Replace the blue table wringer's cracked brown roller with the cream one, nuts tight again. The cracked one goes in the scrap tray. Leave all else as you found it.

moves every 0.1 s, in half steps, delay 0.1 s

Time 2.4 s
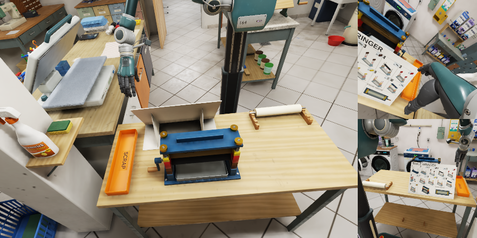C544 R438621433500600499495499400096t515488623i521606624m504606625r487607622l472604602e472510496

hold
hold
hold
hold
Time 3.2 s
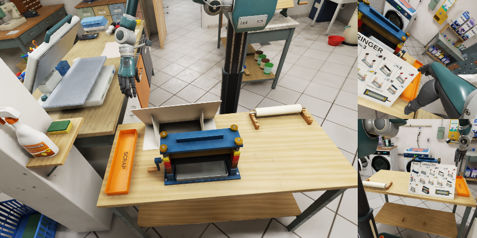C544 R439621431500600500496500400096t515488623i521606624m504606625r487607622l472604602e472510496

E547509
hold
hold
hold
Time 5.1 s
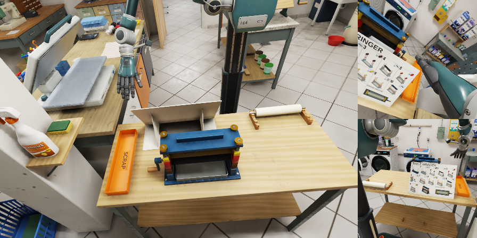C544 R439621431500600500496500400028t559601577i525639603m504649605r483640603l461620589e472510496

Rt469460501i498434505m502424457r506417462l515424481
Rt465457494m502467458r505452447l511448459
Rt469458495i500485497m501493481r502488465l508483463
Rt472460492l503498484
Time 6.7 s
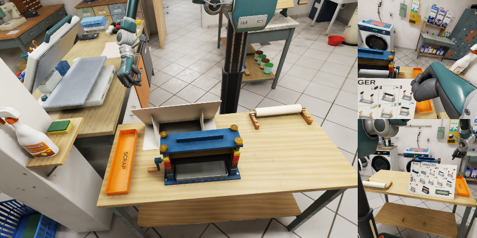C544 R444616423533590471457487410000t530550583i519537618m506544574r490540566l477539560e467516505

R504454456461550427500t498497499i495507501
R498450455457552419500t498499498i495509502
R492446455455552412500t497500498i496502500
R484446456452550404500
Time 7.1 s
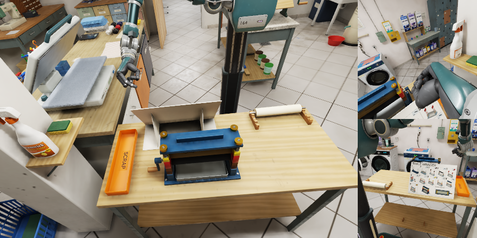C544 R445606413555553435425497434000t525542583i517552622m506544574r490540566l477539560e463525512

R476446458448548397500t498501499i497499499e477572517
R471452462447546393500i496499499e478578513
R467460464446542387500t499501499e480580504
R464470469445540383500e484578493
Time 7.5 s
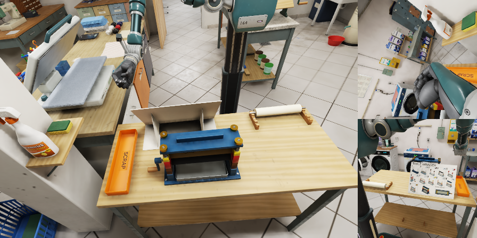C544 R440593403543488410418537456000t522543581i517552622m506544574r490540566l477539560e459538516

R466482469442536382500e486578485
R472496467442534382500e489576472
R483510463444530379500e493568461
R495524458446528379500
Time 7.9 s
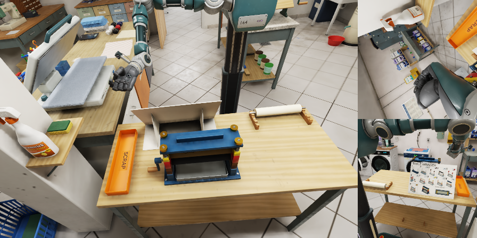C544 R430587397487439422455574450000t522543581i517552622m506544574r490540566l477539560e456553513

R506528456446526381500
R516532453447526385500t499501500
R525532455450528388500e505536439
R529528457455528393500e507518439
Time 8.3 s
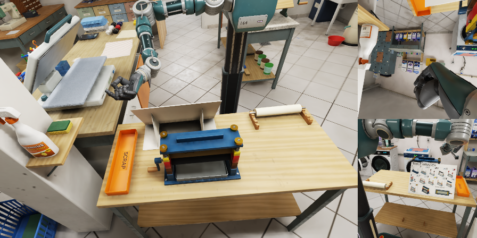C544 R427593389426452453505566425000t522544581i517552622m506544574r490540566l477539560e456565503

R532520460456532397500e509508439
R535520465459534401500e510502442
R535516472462536406500e510502453
R535508476466538411500e509498459
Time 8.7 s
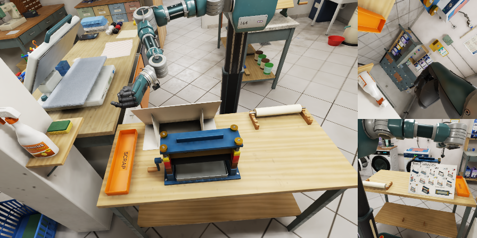C544 R432601381402506479522528406000t521544581i517552622m506544574r490540566l477539560e458568491

R538504479470538414500e509490459
R543496482472538420500e509488465
R547490483475538426500e509490467
R552488484480536431500e508486472
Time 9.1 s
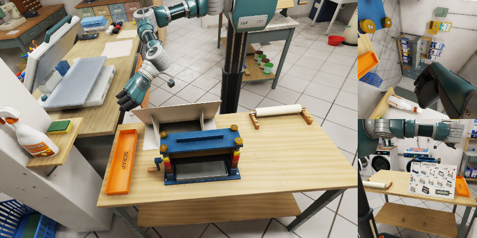C544 R440604377419559496503498400000t521544581i517552622m506544574r490540566l477539560e459566483

R552482486483534434500e508482472
R555478488484530440500e507486478
R555476488488528445500e507486478
R553476490491524451500e508490480
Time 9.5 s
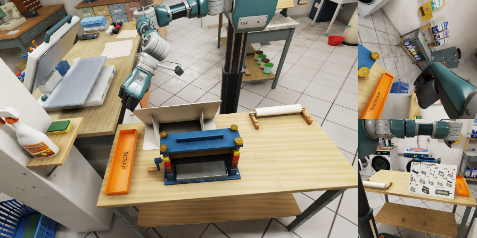C544 R452603374454589502476489404000t521544581i517552622m506544574r490540566l477539560e461563478

R547474491492522457500e506490482
R544474494494518462500e505486485
R538476496495514468500
R532478497497512476500
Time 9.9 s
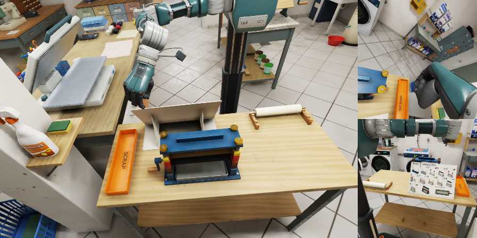C544 R462599371485599501458495409000t521544581i517552622m506544574r490540566l477539560e462561474

R524484499498508482500
R518486498499506488500
hold
R505496503500500498500
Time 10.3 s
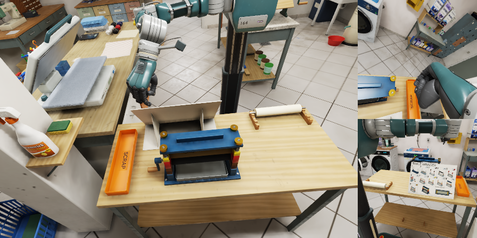C544 R468596370498600500453499412000t521544581i517552622m506544574r490540566l477539560e463560473

hold
R503498503
R502498502500500500500
R504500501
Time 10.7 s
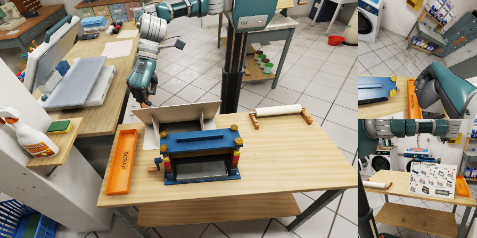C544 R468595370500600500452500412000t521544581i517552622m506544574r490540566l477539560e463560473

R505506503e500504498
R503518503e500516500
R501534504e500532500
R500548502e500542500
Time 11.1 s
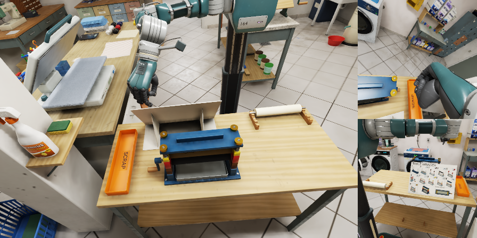C544 R468596370500600500452500412000t521544581i517552622m506544574r490540566l477539560e463561473

R502548502e500544500
R502542502e500544500
R505540503e500546500
R505544503e500548498
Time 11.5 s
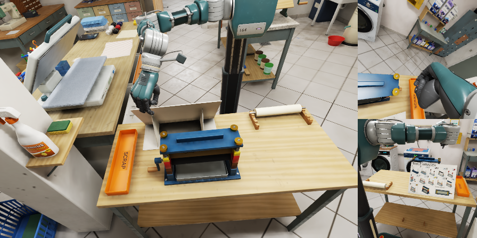C544 R468607370500600500452500412000t521544581i517552622m506544574r490540566l477539560e463569473

R503544503e502548498
R502542502e502546498
R503534503e500538498
R503522503e502534498
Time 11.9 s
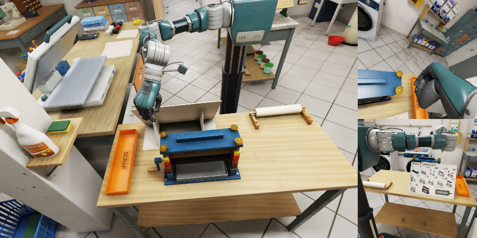C544 R468615370500600500452500412000t521544581i517552622m506544574r490540566l477539560e463579473

hold
hold
hold
hold
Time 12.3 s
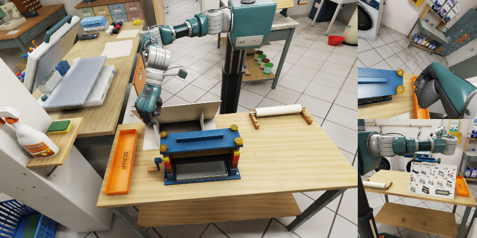C544 R468618370500600500452500412000t521544581i517552622m506544574r490540566l477539560e463583473

hold
R503514493
R503530485
R503546479500498500500
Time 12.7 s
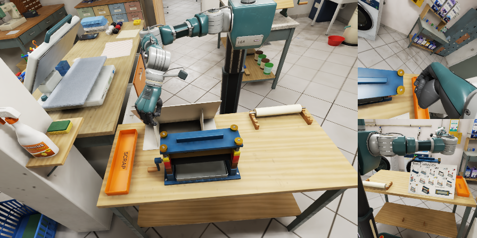C544 R468619370500600500452500412000t521544581i517552622m506544574r490540566l477539560e463583473

R501552477
R503552485500498500500
R503548493
R502540500
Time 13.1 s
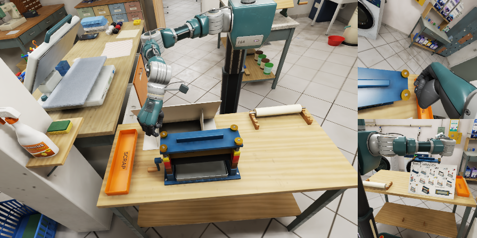C544 R468631365500600501453501412000t521544581i517552622m506544574r490540566l477539560e465586469

R502534502
R502518502
hold
hold
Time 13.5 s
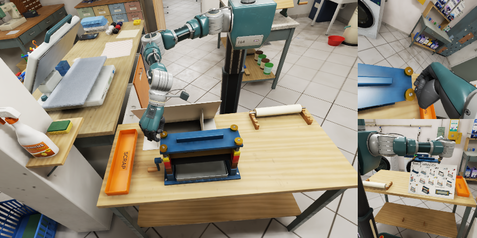C544 R468637365500600500453500412000t521544581i517552622m506544574r490540566l477539560e465589469

R503498503
hold
hold
hold
R505498505
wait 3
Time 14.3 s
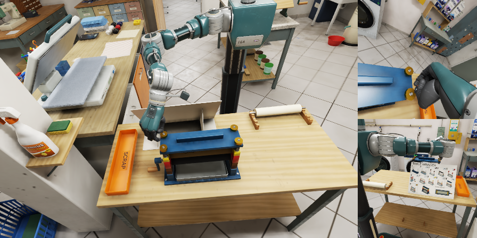C544 R468637365500600500453500412000t521544581i517552622m506544574r490540566l477539560e465589469

R510500510
R522500517
R535500517
R541498511
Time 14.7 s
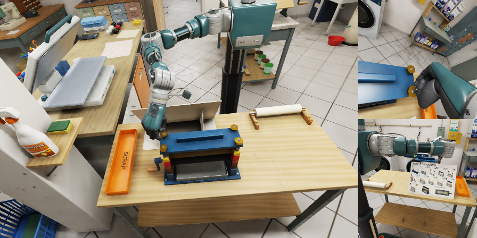C544 R470637367500600500453500412000t521544581i517552622m506544574r490540566l477539560e464589470

R539500520e497494505
R532500534500500500500i497495498
R508496543
R485498544i498493497
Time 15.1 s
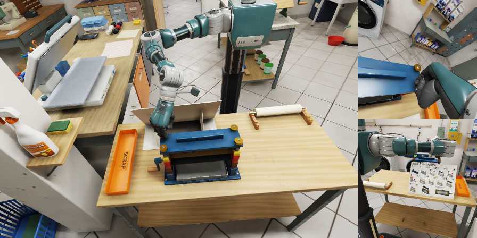C544 R477637369500600500453500412000t521544581i516557624m506544574r490540566l477539560e463588472

R462498533i498492497
R450498515i498493497
R458500487i498495498
R476502466i497498499
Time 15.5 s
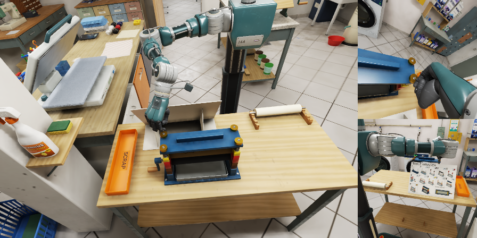C544 R470636376500600500453500412000t521544581i518546620m506543574r490540566l477539560e461587478

R501498459i496503501
R520494463i495508504
R543496472i496508506
R553502490i497504504
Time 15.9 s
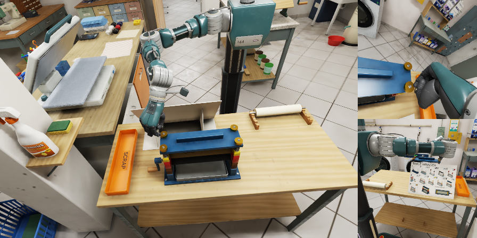C544 R468636370500600500452500412000t521544581i518547621m506543574r490540566l477539560e463588473

R545506518i498498499
R527498539i498495499
R502496547i498498500
R485496542
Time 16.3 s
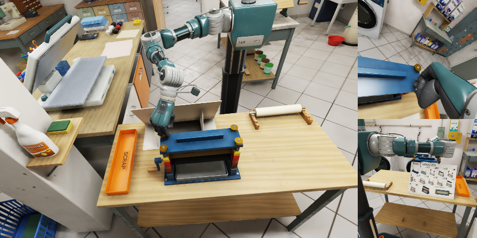C544 R478637371500600500453500412000t521544581i516552625m506543574r490540566l477539560e463589472

R465498528i499497499
R457498510
R462500484i499502500
R476500466e510498473
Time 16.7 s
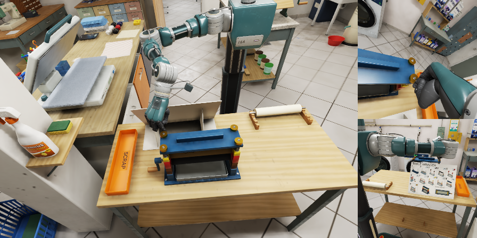C544 R471636376500600500453500412000t521544581i518545623m506543574r490540566l477539560e461588478

R501498459e514496464
R521498458i498508503
R541498472i499508503
R554498492i500500501
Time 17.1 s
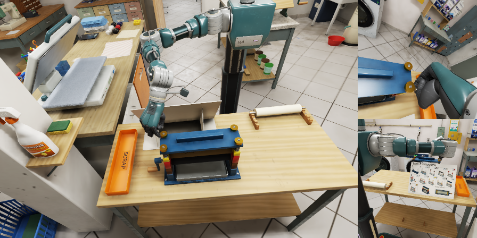C544 R469637368500600500452500412000t521544581i517551625m506543574r490540566l477539560e463588473

R547496518i501496499
R531496538i501495498
R504496544i501496498
R484498540i500498500
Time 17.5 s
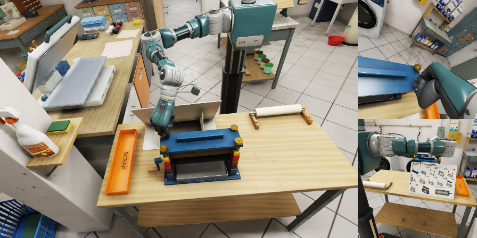C544 R478636371500600500453500412000t521544581i518549624m506543574r490540566l477539560e463588472

R466500524i500498500
R459498507i500499500
R466500485i499502500
R478498468i499502500
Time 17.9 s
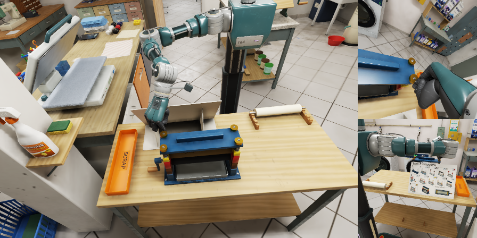C544 R471636375500600500453500412000t521544581i518543623m506543574r490540566l477539560e461588478

R498498457t500501500i499506502
R519496457i498507502
R543496472i498507502
R555498491i499504501
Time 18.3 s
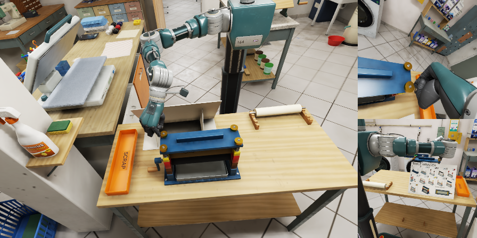C544 R469636368500600500452500412000t521544581i517549625m506543574r490540566l477539560e463588473

R549498518i500499500
R533498538i500497499
R507496548
R487498542i500498499e485490534
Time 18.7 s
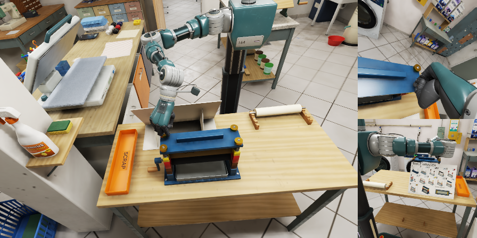C544 R478636371500600500453500412000t521544580i517550625m506543574r490540566l477539560e463589472

R467500526
R459498507i499503501
R465500483
R478500466i499504501
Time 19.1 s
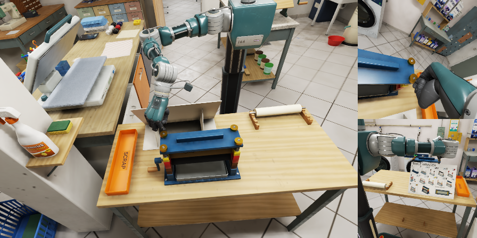C544 R472636376500600500453500412000t521544580i518545623m506543574r490540566l477539560e461587478

R501500459i499503501
R522498460
R541496474i499506502
R552496494i499502500
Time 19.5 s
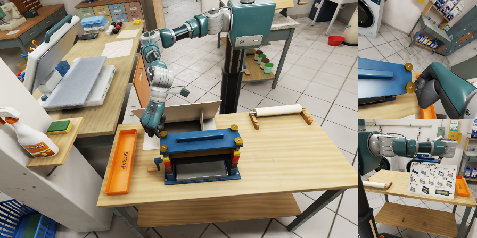C544 R468636369500600500452500412000t521544580i517550625m506543574r490540566l477539560e463588472

R545496518i500498499
R529496537i501494498
R504498544i501492498
R485500542i501491497
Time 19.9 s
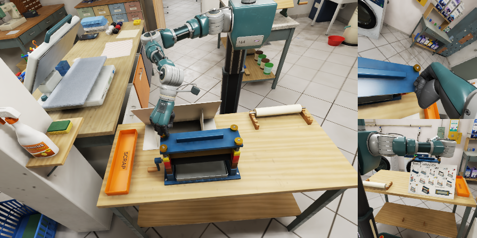C544 R478636371500600500453500412000t521544580i517552625m506543574r490540566l477539560e463588472

R465500528i501491497
R459498507i501495498
R467498483i500500501
R482498467i499503501
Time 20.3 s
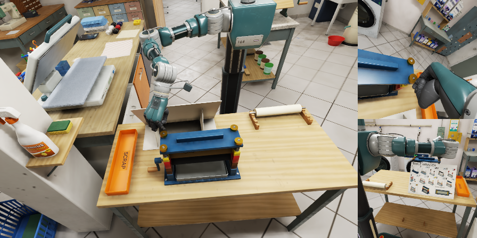C544 R470636375500600500453500412000t521544580i518542622m506543574r490540566l477539560e461588478

R501496461i499504502
R517496457i499508503e516500463
R516500461i499506502e515494466
R504502474e511498475
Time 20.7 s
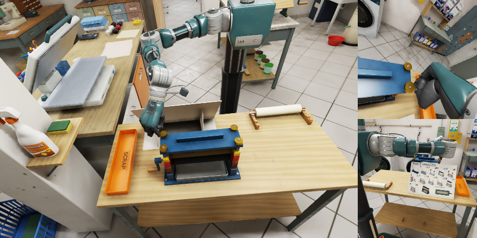C544 R469636368500600500453500412000t521544580i517550625m506543574r490540566l477539560e463588472

R494500491
Ri500499500
hold
R502498502
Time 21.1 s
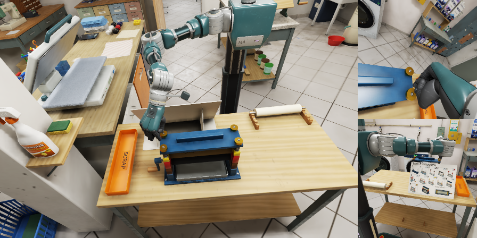C544 R469636365500600500453500412000t521544580i517548625m506543574r490540566l477539560e465588469

hold
R509496504
R516494515
R527492519
